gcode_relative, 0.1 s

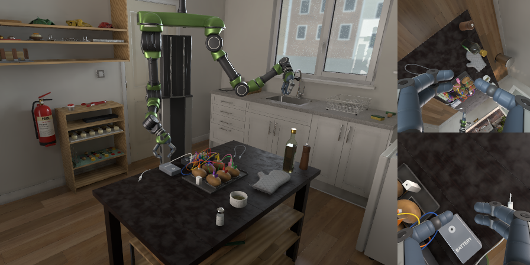R 431 -244 891, 46 -8 -88, -27 -96 -6, 34, tips 0 -26 129, 12 25 131, -12 25 131. L 450 602 1238, 30 -20 -93, 90 -27 34, 34, tips 0 27 129, 12 -25 131, -12 -25 131. Base. Camera 1840 -630 1549, -87 37 -32, 39 92 2

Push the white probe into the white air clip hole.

T1 G91 G1 X-3.4 Y-14.1 Z-7.8 A-3.2 B-1.3 C1.2 S34.6
T2 G91 G1 X0.0 Y0.0 Z0.0 A0.0 B0.0 C0.0 S34.7
